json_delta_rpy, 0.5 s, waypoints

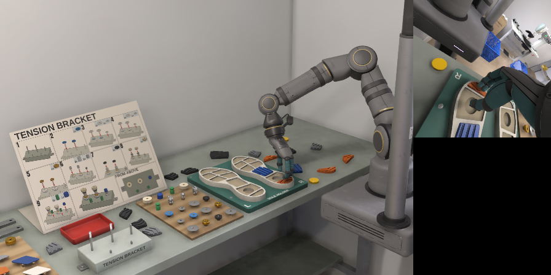R 317 197 54, 13 -4 -99, -94 30 -14, 31, tips 13 18 105, 18 61 105, 3 61 106. Base. Camera -846 1410 844, 73 -57 -37, -63 -78 -4

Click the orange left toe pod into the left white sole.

{"arm": {"position": {"x": 0.0, "y": -99.8, "z": 22.4}, "rotation": {"roll": 1.3, "pitch": 4.3, "yaw": -10.4}, "grip": 0.56, "thumb": {"thumb_x": -0.7, "thumb_y": -7.2, "thumb_z": 0.0}, "index": {"index_x": -0.2, "index_y": 6.8, "index_z": 0.3}, "middle": {"middle_x": 0.0, "middle_y": 6.9, "middle_z": 0.0}}}
